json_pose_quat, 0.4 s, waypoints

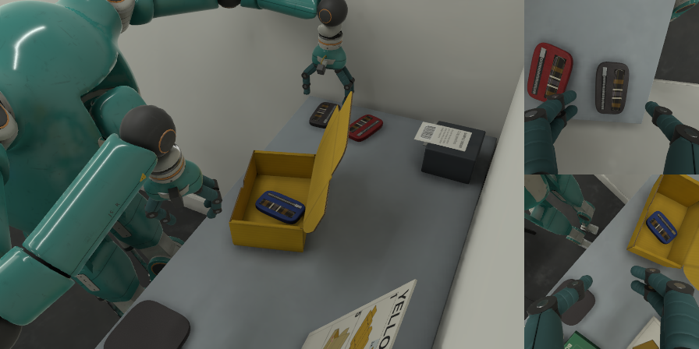R 336 -194 184, -3 27 -96, 90 43 9, 53, tips 0 -36 146, 12 35 147, -12 35 147. L 521 376 76, -5 2 -100, -97 24 5, 96, tips 0 57 146, 12 -57 147, -12 -57 147. Base. Camera 618 -698 759, -20 72 -67, 98 20 -8
{"right": {"position": [0.336, -0.194, 0.184], "rotation": [0.086, -0.523, -0.841, -0.107], "gripper": 0.053, "thumb": [0.000, -0.036, 0.146], "index": [0.012, 0.035, 0.147], "middle": [-0.012, 0.035, 0.147]}, "left": {"position": [0.521, 0.376, 0.076], "rotation": [0.014, 0.615, -0.788, -0.023], "gripper": 0.096, "thumb": [0.000, 0.057, 0.146], "index": [0.012, -0.057, 0.147], "middle": [-0.012, -0.057, 0.147]}, "base": [0.000, 0.000, 0.000]}

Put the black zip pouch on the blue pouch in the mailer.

{"left": {"position": [0.520, 0.377, 0.037], "rotation": [0.004, 0.615, -0.788, -0.004], "gripper": 0.086, "thumb": [0.000, 0.052, 0.146], "index": [0.012, -0.052, 0.147], "middle": [-0.012, -0.052, 0.147]}}
